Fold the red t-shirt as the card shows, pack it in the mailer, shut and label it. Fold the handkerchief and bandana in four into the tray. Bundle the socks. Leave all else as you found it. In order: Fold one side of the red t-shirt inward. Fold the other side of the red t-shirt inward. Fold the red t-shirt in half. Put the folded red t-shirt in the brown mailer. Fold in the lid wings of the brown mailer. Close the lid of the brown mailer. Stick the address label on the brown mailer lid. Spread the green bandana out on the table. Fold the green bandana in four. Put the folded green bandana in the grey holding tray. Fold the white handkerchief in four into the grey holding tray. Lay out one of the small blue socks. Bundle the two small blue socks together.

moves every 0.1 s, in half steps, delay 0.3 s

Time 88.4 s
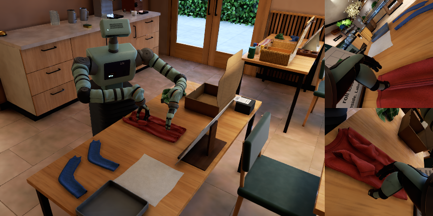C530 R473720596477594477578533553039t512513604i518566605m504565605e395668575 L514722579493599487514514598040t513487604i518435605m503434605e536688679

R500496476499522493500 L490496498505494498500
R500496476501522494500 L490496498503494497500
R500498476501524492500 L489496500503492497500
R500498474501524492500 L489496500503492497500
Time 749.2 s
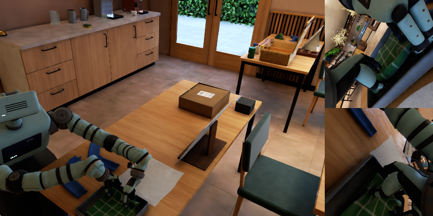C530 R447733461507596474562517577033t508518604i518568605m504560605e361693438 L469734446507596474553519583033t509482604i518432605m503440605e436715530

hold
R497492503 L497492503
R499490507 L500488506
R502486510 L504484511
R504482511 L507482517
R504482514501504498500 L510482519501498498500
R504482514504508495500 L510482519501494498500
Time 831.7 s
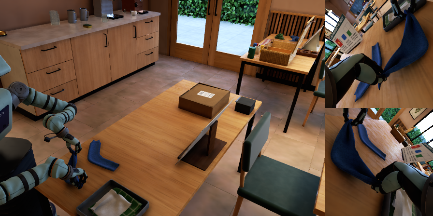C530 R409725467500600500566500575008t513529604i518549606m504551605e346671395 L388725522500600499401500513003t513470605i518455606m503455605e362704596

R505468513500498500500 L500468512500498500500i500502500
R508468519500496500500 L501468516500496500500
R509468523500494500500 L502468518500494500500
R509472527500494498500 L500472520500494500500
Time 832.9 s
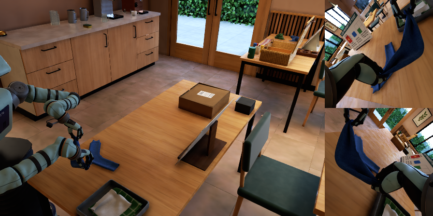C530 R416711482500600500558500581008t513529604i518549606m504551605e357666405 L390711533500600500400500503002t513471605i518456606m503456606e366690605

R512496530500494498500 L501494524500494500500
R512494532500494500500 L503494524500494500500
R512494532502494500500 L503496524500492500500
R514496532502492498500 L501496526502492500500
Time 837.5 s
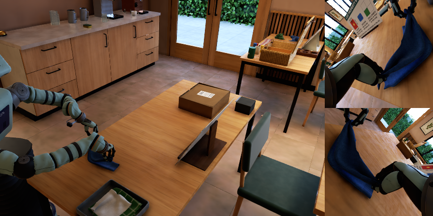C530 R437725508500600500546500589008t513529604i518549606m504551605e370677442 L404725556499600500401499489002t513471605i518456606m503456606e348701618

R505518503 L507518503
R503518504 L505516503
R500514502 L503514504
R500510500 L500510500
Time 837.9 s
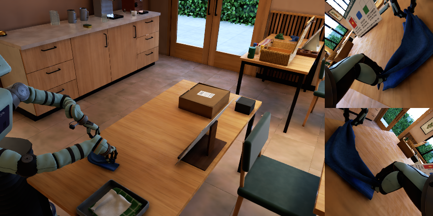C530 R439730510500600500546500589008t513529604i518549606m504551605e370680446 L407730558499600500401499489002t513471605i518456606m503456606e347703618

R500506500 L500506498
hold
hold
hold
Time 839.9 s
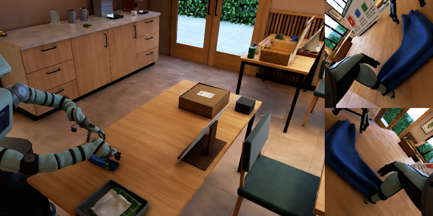C530 R440734510500600500546500589073t513497604i518582605m503582605e370681449 L408734558500600500401500489080t512508604i518417606m503414606e345704618

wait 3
L498494498
R496494499
hold
hold
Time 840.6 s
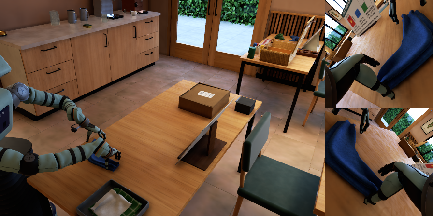C530 R440733510500600500546500589074t513496604i518583605m503582605e370681449 L408734558500600500401500489081t512508604i518417606m503413605e345704618

hold
R497492496 L498494500
R495484497 L498490500
R493474495e505484495 L498488498
R493466493 L498486498
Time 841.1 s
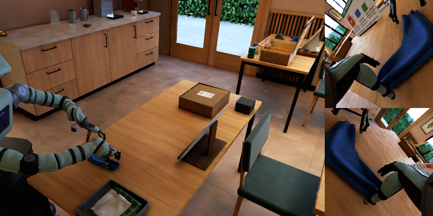C530 R440733510500600500546500589074t513496604i518583605m503582605e370681448 L408733558500600500401500489081t512508604i518417606m503413605e346704618

R489462488 L498486498
R484460481 L498488498
R477462476 L500488498
R472466471 L500490498
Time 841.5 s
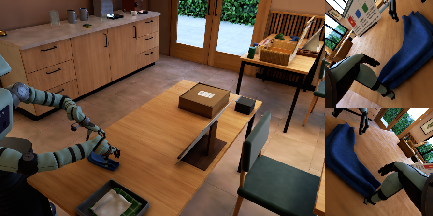C530 R439727509500600500546500589074t513496604i518583605m503582605e370677444 L407731558500600500401500489081t512508604i518417606m503413605e346703618

R471474467 L498492498
R471480467
R471484469500504502500
R471486467500508502500 L498496498
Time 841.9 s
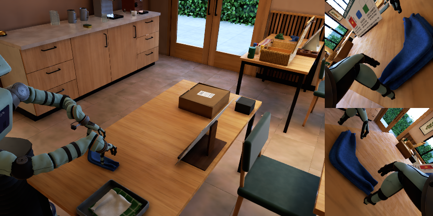C530 R434720504501600500546499589074t513496604i518583605m503582605e369674433 L408730558500600500401500489081t512508604i518417606m503413605e347703618

R469488465500510502500 L498494498
R468490463500514500500
R469492465498516500500
R471492469498516502500
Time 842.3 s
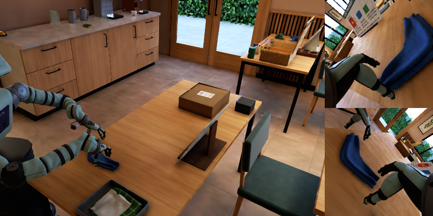C530 R428717497500600500550499586074t513496604i518583605m503582605e366672422 L408730558500600500401500489081t512508604i518417606m503413605e347703618

R477494474500514502500 L498496500
R480496480500510502500
R485498487500506500500
R493498493
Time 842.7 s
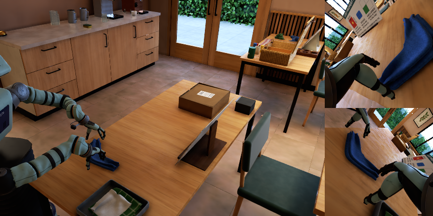C530 R422716489500600500561500579074t513496604i518583605m503582605e362670413 L408729558500600500401500489081t512508604i518417606m503413605e347702618

Re503494504
hold
hold
hold
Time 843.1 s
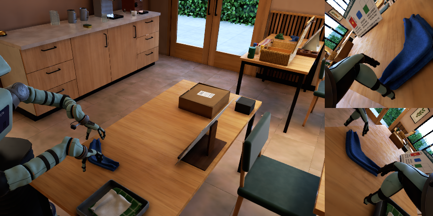C530 R420716487500600500563500577074t513496604i518583605m503582605e360669411 L408729558500600500401500489081t512508604i518417606m503413605e347702618

hold
hold
R500498500
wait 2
R498496500
hold
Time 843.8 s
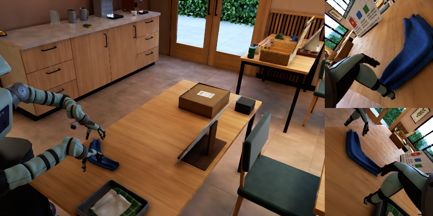C530 R420717487500600500563500577074t513496604i518583605m503582605e360668411 L408729558500600500401500489081t512508604i518417606m503413605e347702618

hold
L498498502494500499500
L497500507487500496500
L498502509483500495500
L498504511480500494500
L498506511480500492500
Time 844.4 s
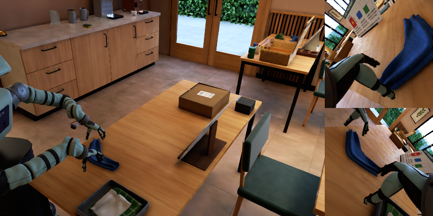C530 R420716487500600500563500577074t513496604i518583605m503582605e361668411 L408730558500600497401500489081t512508604i518417606m503413605e344703620

L498510509480500494500
L497514507485500497500
L499514504491500498500
L498516500
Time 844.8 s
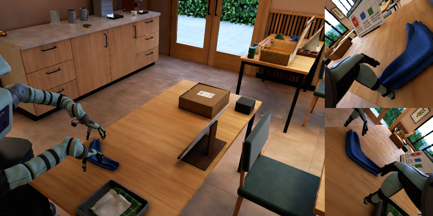C530 R420716487500600500563500577074t513496604i518583605m503582605e361668411 L408731560505598482401503489081t512508604i518417606m503413605e337704624

L498516498
L498512498
L498508498
hold
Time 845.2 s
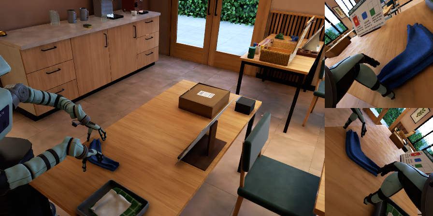C530 R420716487500600500563500577074t513496604i518583605m503582605e361668411 L408736561506597477401503488081t512508604i518417606m503413605e333706625

L498498500
hold
hold
Lt500495501i500498499m500503500
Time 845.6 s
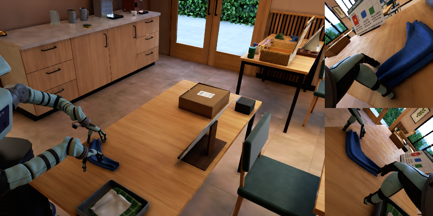C530 R420716487500600500563500577074t513496604i518583605m503582605e361668411 L408737561506597477401503488081t512508604i518417606m503413605e333707624

Lt500490501i500504499m500508500
Lt500487500i500507499m500512500
Lt500490500i500507499m500512500
Lt500491499i500508499m500512500
Lt500489500i500511500m500512500
Lt500488500i500512500m500512500
Lt500490500i500511500m500505500
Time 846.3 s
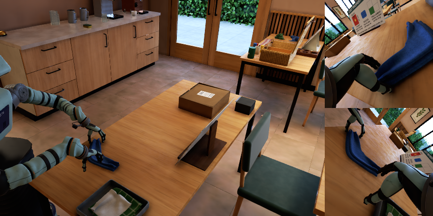C530 R420716487500600500563500577074t513496604i518583605m503582605e361668411 L408737561506597477401503488057t513495605i517425605m503426605e333707624

Lt500497500i500505500m500505500
Lt500497500i500504500
Lt501492498i500506499m500505499
Lt501486497i500510498m500506499
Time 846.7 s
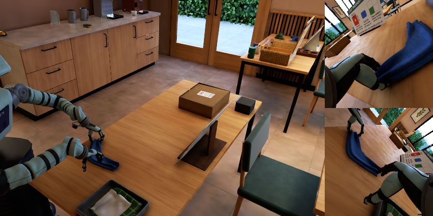C530 R420716487500600500563500577074t513496604i518583605m503582605e361668411 L408737561506597477401503488032t513483605i517438605m503437605e333707624

Lt501489498
Lt500496500i500503500
Lt500501501m500502500
Lt499503501
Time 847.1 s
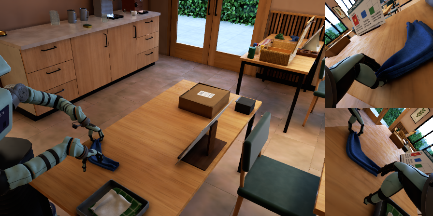C530 R420716487500600500563500577074t513496604i518583605m503582605e361668411 L408737561506597477401503488014t514472603i517448604m503444605e333707624

Lm500502500
Li500501500
hold
hold
Lt500501500
Li500499500
Lt500502501
Lm500500501
Li500499501
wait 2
Lt500499500i500501500m500501500
hold
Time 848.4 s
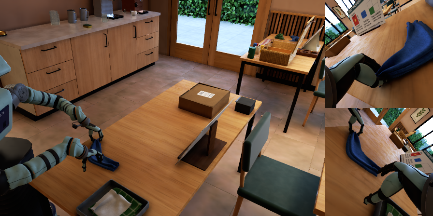C530 R420716487500600500563500577074t513496604i518583605m503582605e361668411 L408737561506597477401503488016t513475605i517447605m503447605e333707624

hold
hold
Li500501500
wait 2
L500498498498500502500
Li500499500
L500496500499500504500i500498500m500498500
Lt500501500
L498492498505500503500i500498500
L498488498509500502500
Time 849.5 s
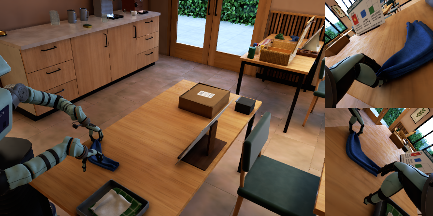C530 R420716487500600500563500577074t513496604i518583605m503582605e361668411 L408737561505597476401502488015t513475605i517448605m503448605e334706624

L499484496515500501500
L499480494519500502500
L499480494523500502500
L498480492525500503500
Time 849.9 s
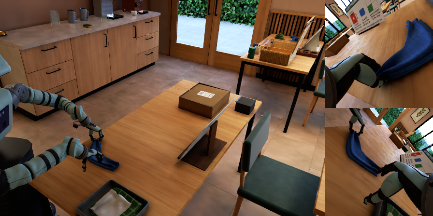C530 R420716487500600500563500577074t513496604i518583605m503582605e361668411 L408736561502598480401500488018t513476605i517446605m503446605e337705623

L498480492525500503500
L498480492527502503500
L498482490527502503500
L500484490525500503500
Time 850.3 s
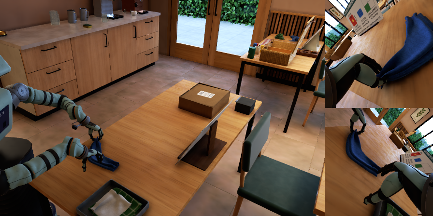C530 R420716487500600500563500577074t513496604i518583605m503582605e361668411 L408732560500600498401500488018t513476605i517446605m503446605e345703619

L500484490525500503500
L500484490527500503500
L498486488527500503500
L498488488525500503500
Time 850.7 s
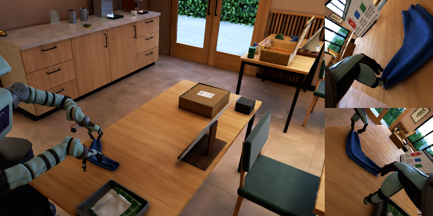C530 R420716487500600500563500577074t513496604i518583605m503582605e361668411 L408729559498598518401500489018t513476605i517446605m503446605e353702613

L500488488525500503500e534486467
L499488486525500503500e541468471
L499488484527500503500e546452473
L498488482527500503500e549436470
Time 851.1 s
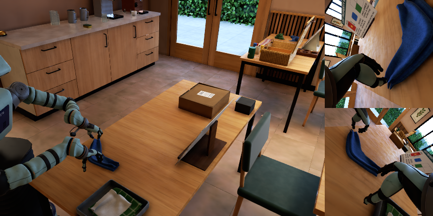C530 R420716487500600500563500577074t513496604i518583605m503582605e361668411 L408727557496593537401500489018t513476605i517446605m503446605e360701605

L498488482525500503500e550424466
L498490482523500504500e547424460
L498492482521500504500e540432453
L499492484519500502500e530446453
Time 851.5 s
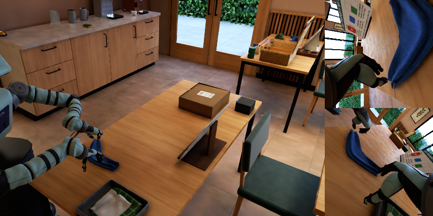C530 R420716487500600500563500577074t513496604i518583605m503582605e361668411 L409725554494583556401500489018t513476605i517446605m503446605e371686599

L498492488515500501500
L496494491511500502500
hold
hold
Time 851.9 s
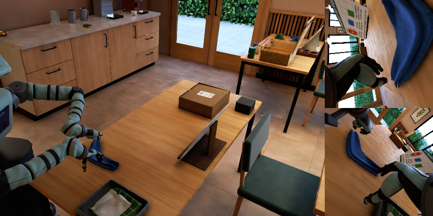C530 R420716487500600500563500577074t513496604i518583605m503582605e361668411 L409724551493572569401500489018t513476605i517446605m503446605e378672589

L496496501500500500500
hold
L498496498
Rt500499500i500501500m500501500 Li500499500m500499500
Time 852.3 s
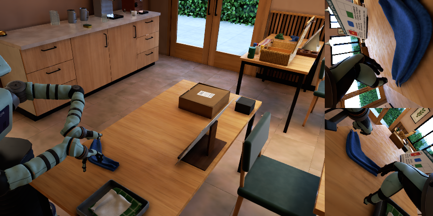C530 R420716487500600500563500577074t513496604i518583605m503582605e361668411 L409723551492570571401500489018t513476605i517446605m503446605e379670588

L500492502496504501500e496510509
R496498503500502500500 L503488506494508501500e490516522
R495498505498504500500 L504484509493512504500e486526533
R493498505498504498500 L507480513489516504500e482526542
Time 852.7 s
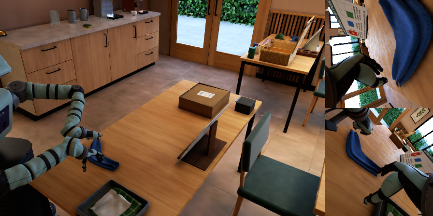C530 R420716487500600500563500577075t513496604i518583605m503583605e361668411 L409723550492570571401500490018t513476605i517445605m503445605e378670588

R494498509498506498500 L509478515486520503500e479522547
R494496511498508498500 L509476515484522503500e475520548
R491498514498508498500 L509478515485522505500e473520548
R489498514498508498500 L507478515485522505500
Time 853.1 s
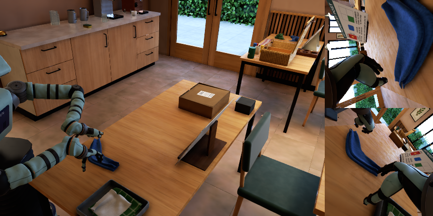C530 R420717488501600499566500576076t513495604i518584605m503583605e361668412 L411720552498575566400497500019t513476605i517445605m503445605e374674598

R487500517498508498500 L507480513485522505500
R487498519497508496500 L507482513486524503500e471512540
R487498519495510497500 L507484513486524503500e471512540
R486500521496510499500 L505486513485522505500
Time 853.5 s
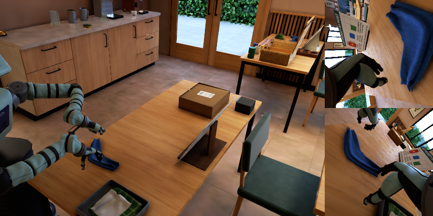C530 R418717491502600497570501571076t513495604i518584605m503583605e362667414 L414716555505583556402494518019t513476605i517445605m503445605e368676608

R484502522496510499500 L505488513485522505500
R484498522496510499500 L504490511485522505500
R484498523497510496500 L500492512485522505500
R483500528497510496500 L500494512485522505500
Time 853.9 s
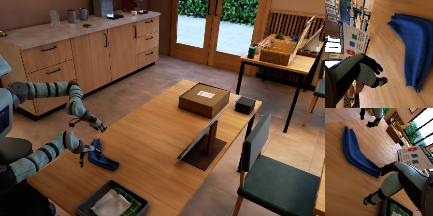C530 R416718496503600494575502566076t513495604i518584605m503583605e364667417 L416713558511589545407494536019t513476605i517445605m503445605e362676617

R480502531495512497500 L498494513483524505500
R478502535493514497500 L496494513482524503500
R477500539495514497500 L493496514482524503500
R473502540495514497500 L493496514483524505500
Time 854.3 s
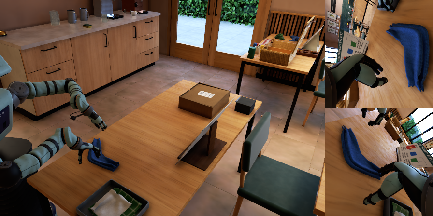C530 R412718501504599491581502559076t513495604i518584605m503583605e367666423 L417713560514594532415495552019t513476605i517445605m503445605e355675625

R472502542495516497500 L493494514485522505500
R472502544493516497500 L494496513485522505500
R474502544493514497500 L496496513485522505500
R474504542495514497500 L496496513487520505500
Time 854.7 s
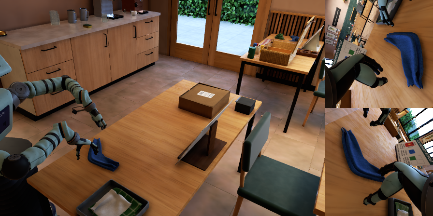C530 R407720511505599486588503548076t513495604i518584605m503583605e370666433 L416712563516598515427501569019t513476605i517445605m503445605e347673631

R472502542495514497500 L498496513489518504500
R474502542495512497500 L502496512488516502500
R474502542495512497500 L502496512488516502500
R472502544495512497500 L503500514489516504500
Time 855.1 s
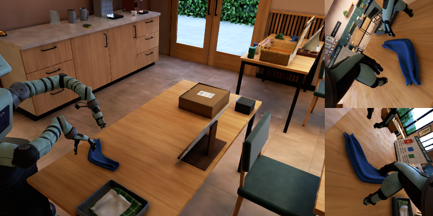C530 R401721521505598480593503537076t513495604i518584605m503583605e373665447 L416712566513599502439507579019t513476605i517445605m503445605e343673634

R470502545495512497500 L505498513491516504500
R472502544497512496500 L505500513491514504500
R474502542497510496500 L504498511492512502500
R477500537497510496500 L504498509494512501500
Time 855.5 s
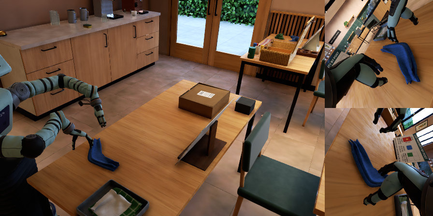C530 R396722530505597477596502529076t513495604i518584605m503583605e372663461 L417712569511599493448512584019t513476605i517445605m503445605e342675634

R481500528498508498500 L504498507494508501500
R485500519498504498500 L503498506496504501500
R489498508
R494496501 L498496498500502500500
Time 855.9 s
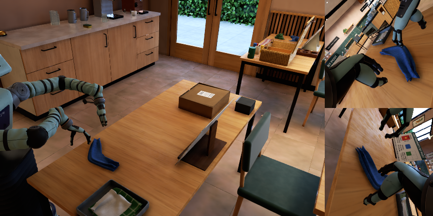C530 R391723539505596474598501521076t513495604i518584605m503583605e370663473 L418713571508599486456516588019t513476605i517445605m503445605e342677633

hold
hold
B500501500
B503508497
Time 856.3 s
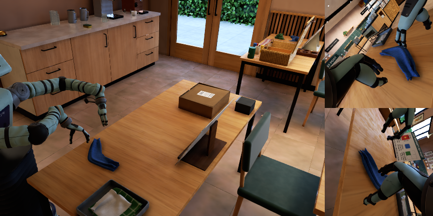C530 R390723541505596473598500520076t513495604i518584605m503583605e369663475 L418713572507598484458518589019t513476605i517445605m503445605e342678633

B508521491
B514535486
B517545482
B519548481
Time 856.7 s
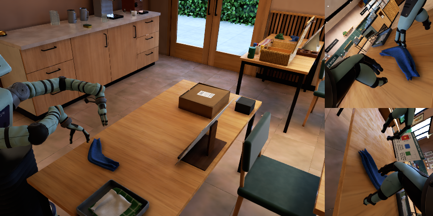C530 R391722542506596473598500520076t513495604i518584605m503583605e371663478 L419712572507599485458517589019t513476605i517445605m503445605e346678636

B519547481
B516541484
B511529488
B505514494
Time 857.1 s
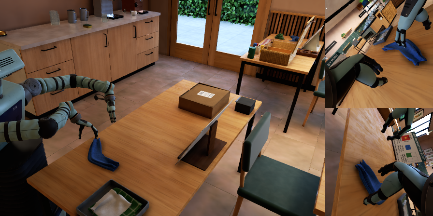C530 R403723556504596472599500514076t513495604i518584605m503583605e378663492 L433713585506598483463518591019t513476605i517445605m503445605e363678652

hold
hold
hold
hold
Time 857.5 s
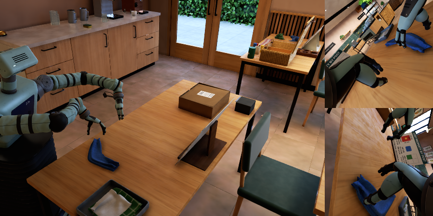C530 R409723562503596472599500511076t513495604i518584605m503583605e382663497 L440713590505598483466518592019t513476605i517445605m503445605e369678658

hold
hold
hold
R497502497
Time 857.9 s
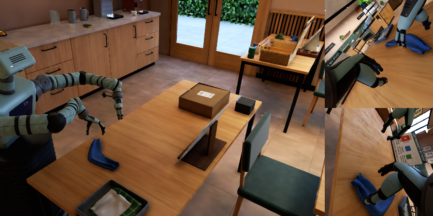C530 R408723562503596472599500511076t513495604i518584605m503583605e381663498 L439713590506598484466517592019t513476605i517445605m503445605e369678657

R497510497
R497518497
R497526497
R497528497
